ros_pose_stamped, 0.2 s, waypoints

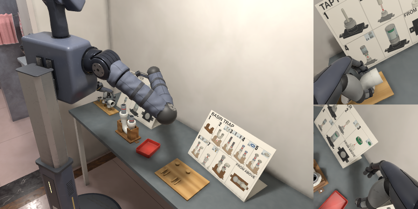R 417 -282 293, -16 0 -99, 98 10 -16, 62, tips 15 9 124, 24 86 125, 6 85 125, -10 40 66, -21 39 59. L 559 179 80, -9 -23 -97, -94 34 0, 31, tips 15 -22 124, 24 -67 125, 6 -69 125, -10 -40 61, -21 -39 55. Base. Camera -703 -885 1001, 77 41 -50, 48 -87 3
right_pose: {position: {x: 0.4168, y: -0.2822, z: 0.2931}, orientation: {x: -0.670, y: -0.739, z: 0.054, w: 0.057}}
right_gripper: {position: 0.0620}
right_thumb: {thumb_x: 0.0153, thumb_y: 0.0085, thumb_z: 0.1244}
right_index: {index_x: 0.0240, index_y: 0.0856, index_z: 0.1254}
right_middle: {middle_x: 0.0059, middle_y: 0.0854, middle_z: 0.1252}
right_ring: {ring_x: -0.0098, ring_y: 0.0403, ring_z: 0.0660}
right_little: {little_x: -0.0214, little_y: 0.0388, little_z: 0.0594}
left_pose: {position: {x: 0.5588, y: 0.1785, z: 0.0801}, orientation: {x: 0.569, y: -0.813, z: 0.070, w: 0.102}}
left_gripper: {position: 0.0307}
left_thumb: {thumb_x: 0.0152, thumb_y: -0.0221, thumb_z: 0.1241}
left_index: {index_x: 0.0240, index_y: -0.0668, index_z: 0.1250}
left_middle: {middle_x: 0.0059, middle_y: -0.0686, middle_z: 0.1250}
left_ring: {ring_x: -0.0097, ring_y: -0.0399, ring_z: 0.0607}
left_little: {little_x: -0.0206, little_y: -0.0392, little_z: 0.0551}
base: {forward: 0.0000, left: 0.0000, turn_left: 0.000}

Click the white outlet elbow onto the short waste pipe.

right_pose: {position: {x: 0.4164, y: -0.2823, z: 0.2932}, orientation: {x: -0.670, y: -0.739, z: 0.054, w: 0.057}}
right_gripper: {position: 0.0618}
right_thumb: {thumb_x: 0.0156, thumb_y: 0.0083, thumb_z: 0.1244}
right_index: {index_x: 0.0237, index_y: 0.0864, index_z: 0.1253}
right_middle: {middle_x: 0.0059, middle_y: 0.0857, middle_z: 0.1251}
right_little: {little_x: -0.0211, little_y: 0.0388, little_z: 0.0591}
left_pose: {position: {x: 0.5488, y: 0.1447, z: 0.1120}, orientation: {x: 0.568, y: -0.814, z: 0.068, w: 0.102}}
left_gripper: {position: 0.0162}
left_thumb: {thumb_x: 0.0170, thumb_y: -0.0418, thumb_z: 0.1187}
left_index: {index_x: 0.0227, index_y: -0.0572, index_z: 0.1223}
left_middle: {middle_x: 0.0059, middle_y: -0.0579, middle_z: 0.1214}
left_ring: {ring_x: -0.0098, ring_y: -0.0404, ring_z: 0.0581}
left_little: {little_x: -0.0207, little_y: -0.0392, little_z: 0.0539}
